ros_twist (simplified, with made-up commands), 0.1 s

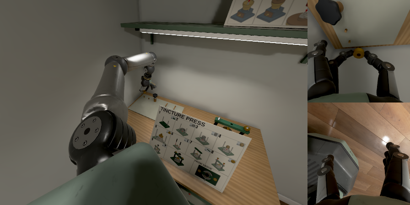R 67 -350 376, 9 -12 -99, -43 -90 8, 126, tips 0 -75 145, 23 74 147, 0 74 147, -23 74 147. L 433 758 982, -8 29 -95, -95 -30 -1, 24, tips 0 22 144, 23 -82 143, 0 -20 146, -23 -89 140. Base. Head 58 41. Camera 97 74 1499, 41 64 -65, 84 -54 0

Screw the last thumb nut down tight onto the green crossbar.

right_twist: {linear: {x: 0.000, y: 0.000, z: 0.000}, angular: {x: 0.00, y: 0.00, z: 0.00}}
right_gripper: {position: 0.126}
right_thumb: {thumb_x: 0.000, thumb_y: 0.000, thumb_z: 0.000}
right_index: {index_x: 0.000, index_y: 0.000, index_z: 0.000}
right_middle: {middle_x: 0.000, middle_y: 0.000, middle_z: 0.000}
right_ring: {ring_x: 0.000, ring_y: 0.000, ring_z: 0.000}
left_twist: {linear: {x: 0.116, y: -0.218, z: 0.047}, angular: {x: 0.01, y: 0.00, z: -0.39}}
left_gripper: {position: 0.009}
left_thumb: {thumb_x: 0.000, thumb_y: 0.000, thumb_z: 0.000}
left_index: {index_x: 0.000, index_y: 0.013, index_z: -0.006}
left_middle: {middle_x: 0.000, middle_y: 0.000, middle_z: 0.000}
left_ring: {ring_x: 0.000, ring_y: 0.000, ring_z: 0.000}
cmd_vel: {linear: {x: 0.000, y: 0.000}, angular: {z: 0.00}}
head: {pan: 0.00, tilt: 0.00}
